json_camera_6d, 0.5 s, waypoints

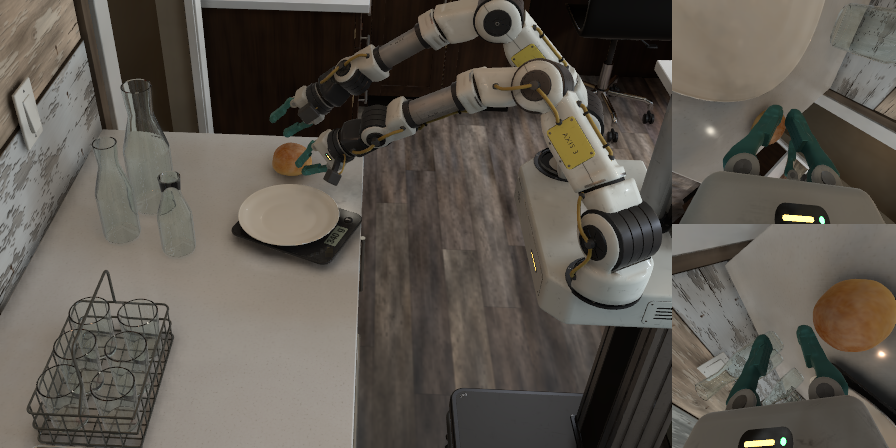R -115 -217 1649, -78 45 44, 63 64 45, 29. L -63 -119 1553, -73 33 60, -59 -74 -31, 4. Camera 964, 1 -78 -62
{"right": {"position": [-0.115, -0.217, 1.649], "rotation": [0.081, -0.625, 0.776, 0.626, 0.638, 0.448], "gripper": 0.029}, "left": {"position": [-0.063, -0.119, 1.553], "rotation": [-0.337, 0.583, -0.739, -0.594, -0.741, -0.314], "gripper": 0.004}}

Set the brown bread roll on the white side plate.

{"right": {"position": [-0.041, -0.252, 1.685], "rotation": [0.138, -0.619, 0.773, 0.627, 0.659, 0.415], "gripper": 0.007}, "left": {"position": [-0.077, -0.138, 1.590], "rotation": [-0.338, 0.583, -0.739, -0.595, -0.741, -0.312], "gripper": 0.007}}
